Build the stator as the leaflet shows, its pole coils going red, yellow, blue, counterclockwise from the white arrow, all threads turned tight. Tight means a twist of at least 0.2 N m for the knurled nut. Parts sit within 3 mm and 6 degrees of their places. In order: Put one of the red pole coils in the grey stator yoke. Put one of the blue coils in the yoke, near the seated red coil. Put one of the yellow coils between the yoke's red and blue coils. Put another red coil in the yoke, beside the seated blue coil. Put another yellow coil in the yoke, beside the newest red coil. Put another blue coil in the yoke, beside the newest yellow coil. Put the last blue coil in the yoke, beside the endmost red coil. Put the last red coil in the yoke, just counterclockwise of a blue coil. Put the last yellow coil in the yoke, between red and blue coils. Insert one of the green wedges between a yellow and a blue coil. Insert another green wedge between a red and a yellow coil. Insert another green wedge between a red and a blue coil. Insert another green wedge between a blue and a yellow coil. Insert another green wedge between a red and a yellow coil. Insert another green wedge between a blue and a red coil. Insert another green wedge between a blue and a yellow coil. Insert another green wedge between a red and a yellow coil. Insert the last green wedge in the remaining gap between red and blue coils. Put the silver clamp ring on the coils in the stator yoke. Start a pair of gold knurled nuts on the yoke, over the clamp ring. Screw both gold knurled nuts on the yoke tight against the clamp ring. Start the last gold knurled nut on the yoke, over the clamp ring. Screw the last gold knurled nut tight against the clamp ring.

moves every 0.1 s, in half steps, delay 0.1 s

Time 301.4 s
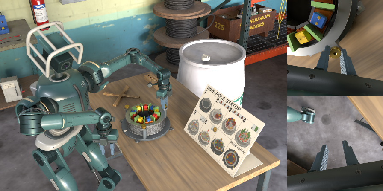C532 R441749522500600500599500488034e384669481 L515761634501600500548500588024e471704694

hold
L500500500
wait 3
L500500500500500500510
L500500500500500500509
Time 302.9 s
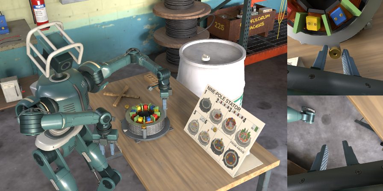C532 R441749522500600500599500488034e384669481 L515762634500600500490500599033e471704694

L500500500499378502500
L500500500499378502500
L500500500499378502500
L500500500499378502500e498496499
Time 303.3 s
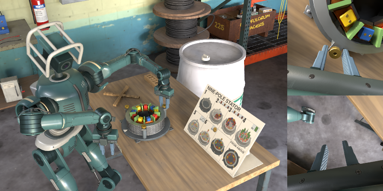C532 R441749522500600500599500488034e384669481 L515762634500600500417500556033e471705695

L500500500499378502500
L500500500500378500500
L500502500500378500500
L500500500497378501500
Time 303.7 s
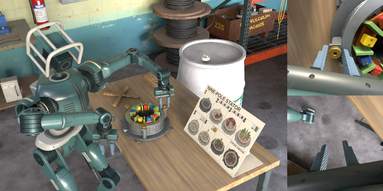C532 R441749522500600500599500488034e384669481 L515762634501600500404501472033e471704695

L500500500497378501500
L500498500499380502500
Re499500502 L498500499499380502500e501494498
L500500500499378502500
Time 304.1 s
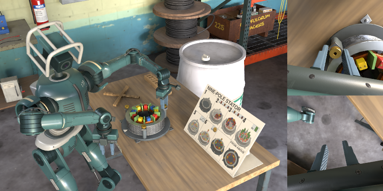C532 R441749522500600500599500488034e384669481 L515761634501600500459501409033e471705695

L500498500497378501500
L500502500499378502500
L500502500499378502500
L500500500499378502500
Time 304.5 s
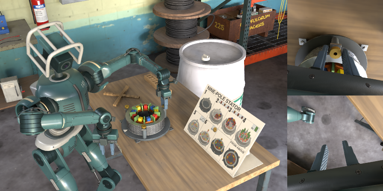C532 R441749522500600500599500488034e384669481 L515761634501600500534500406033e471704695

L500500500497378501500
L500500500497378501500
L500500500499382502467e499496497
L500498500500418500500
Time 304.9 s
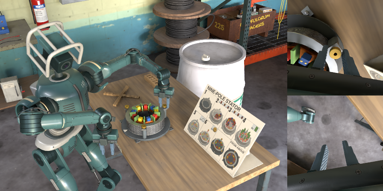C532 R441749522500600500599500488034e384669481 L515762634501600500594499466033e471705695

L500498500500464500500
L500500500
L500500500500504500500
L500500500500540500500
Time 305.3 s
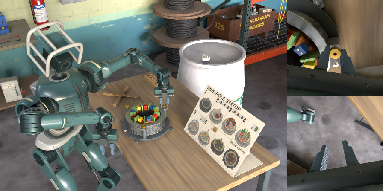C532 R441749522500600500599500488034e384669481 L515761634501600500600499502024e471704694

L500500500501586498500
L500500500501614498500
L500500500501620498500
L500500500501622498500
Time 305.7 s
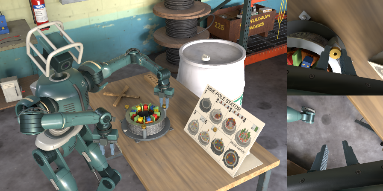C532 R441749522500600500599500488034e384669481 L515761634501600500588499453024e471704695

L500500500502622497500
Re499500502 L500500500502622497500e499494502
L500500500501622498500
L498500499501622498500
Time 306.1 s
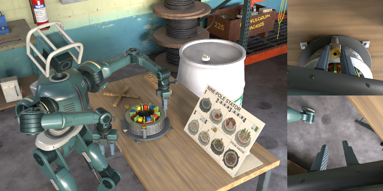C532 R441749522500600500599500488034e384669481 L515762634501600500510500401024e471704695

L498500499501622498500
L500500500501622498500
L500500500501622498500
L499500502501622498500
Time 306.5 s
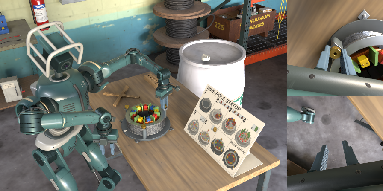C532 R441749522500600500599500488034e384669481 L515762634501600499430500428024e471704695

L499500502502622497500
L500500500502620497500
Re498500499 L500500500502622497500e501494498
L500500500502622497500
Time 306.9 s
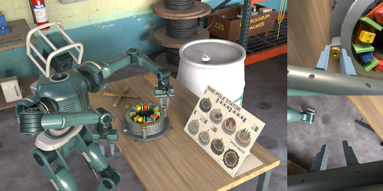C532 R441749522500600500599500488034e384669481 L515762634500600499400500507024e471705695

L500500500502622497500
L500500500502622497500
L500500500502622497500
L500500500501622498500
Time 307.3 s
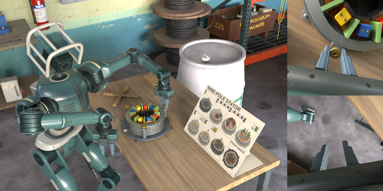C532 R441749522500600500599500488034e384669481 L515762634500600500441500581024e471704694

L500500500501622498500
L500500500501622498500
L500500500501618498500e497496501
L500500500501582498500
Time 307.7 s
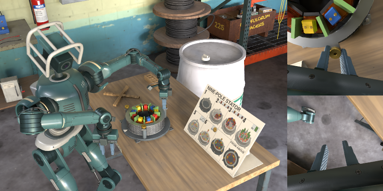C532 R441749522500600500599500488034e384669481 L515762634500600500524500597024e472705694

L500500500500536500500
hold
hold
L500500500500500500510
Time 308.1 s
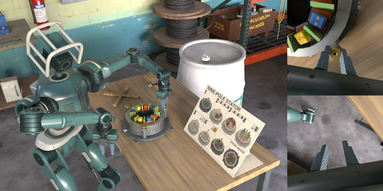C532 R441749522500600500599500488034e384668481 L515762634500600500548500587024e471704694

L500500500500500500509
hold
hold
L500500500500496500500
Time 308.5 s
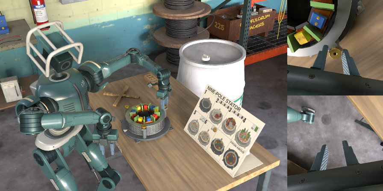C532 R441749522500600500599500488034e384668481 L515762634500600500549500587033e471704694

L500500500500460500500
L500500500500414500500
L500500500499386502500
L500500500497380501500
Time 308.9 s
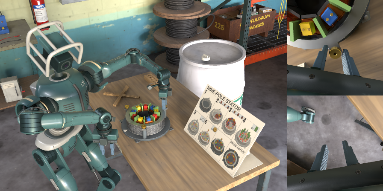C532 R441749522500600500599500488034e384668481 L515762634501600500511500599033e471704694

L500500500499378502500
L500500500499378502500
Re499500502 L500500500499380502500e500494500
Re499508497 L500500500500380500500
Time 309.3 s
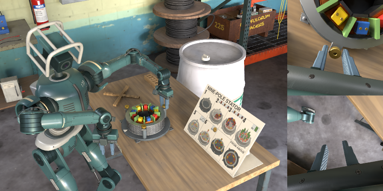C532 R441749522500600500599500488034e384668481 L515762634500600500439500579033e471705695

L501498498500378500500
L498500499499378502500
L500500500499378502500
L499500502499378502500
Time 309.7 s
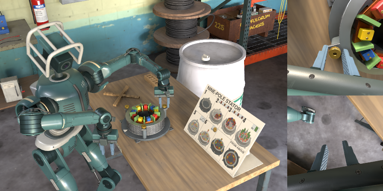C532 R441749522500600500599500488034e384669481 L515762634501600500400501494033e471704695

L500500500499378502500
L500500500497378501500
L500500500497378501500
L500502500499380502500
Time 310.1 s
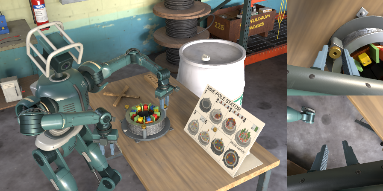C532 R441749522500600500599500488034e384669481 L515762634501600500441501419033e471704695

Re498500499 L500500500499380502500e501494498
L500500500499378502500
L500498500499378502500
L500500500499378502500
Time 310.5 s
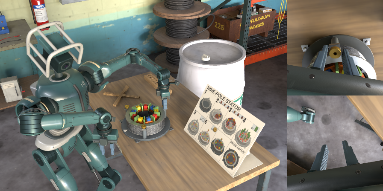C532 R441749522500600500599500488034e384669481 L515762634501600500523500403033e471704695

L500500500500378500500
L500500500500378500500
L500500500497378501500
L500500500497382501467
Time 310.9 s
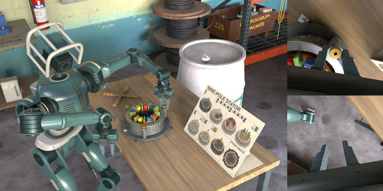C532 R441749522500600500599500488034e384669481 L515762634501600501590499456033e471704694

L499502502499418502500
L500500500500464500500
hold
L500500500500502500500
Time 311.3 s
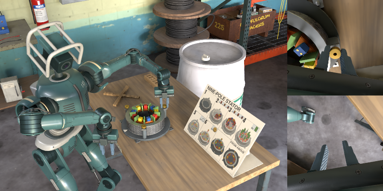C532 R442749522500600500599500488034e384669481 L515762634501600500600499502024e471705694

L500500500500540500500e499494497
L500500500501586498500
L500500500501614498500
L498500499501620498500
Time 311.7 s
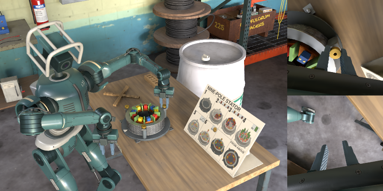C532 R442749522500600500599500488034e384669481 L515762634501600500593499463024e471704695

L498500499501622498500
L498500499501622498500
L498500499501622498500
L498500499501622498500
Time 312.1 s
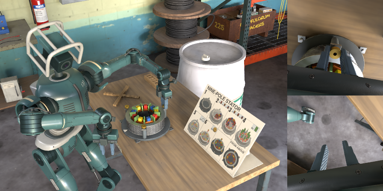C532 R442749522500600500599500488034e384669481 L516762634501600500542500409024e471704695

Re499500502 L498500499501622498500e499494502
L498500499501622498500
L498500499501622498500
L497500501501622498500
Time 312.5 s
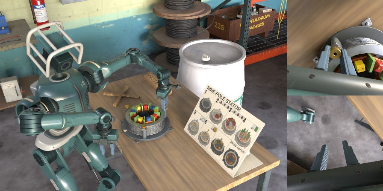C532 R442749522500600500599500488034e384669481 L516762634501600499458500409024e471704695

L499500502502622497500
L499500502502622497500
L499500502504622497500
L499500502504622497500
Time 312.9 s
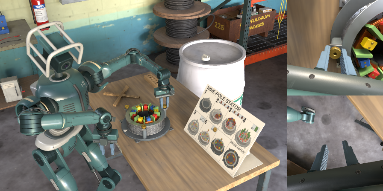C532 R442749522500600500599500488034e384669481 L515762634500600499401500485024e471704695

L500500500502622497500
Re500502500 L500500500501622498500e500494500
L500500500501622498500
L500500500502622497500
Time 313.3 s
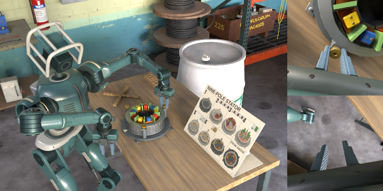C532 R441749522500600500599500488034e384669481 L515762634500600500418500558024e471704694

L500500500500622496500
L500500500499622497500
L500500500501622498500
L500500500501618498500
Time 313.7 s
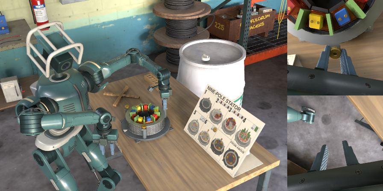C532 R441749522500600500599500488034e384669481 L515762634500600500503500600024e471704694

L500500500501582498500
L500500500500536500500
hold
hold
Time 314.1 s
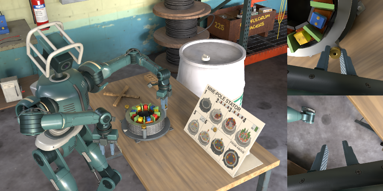C532 R441749522500600500599500488034e384669481 L515762634500600500548500588024e471705694

L500500500500500500510
L500500500500500500509
hold
hold
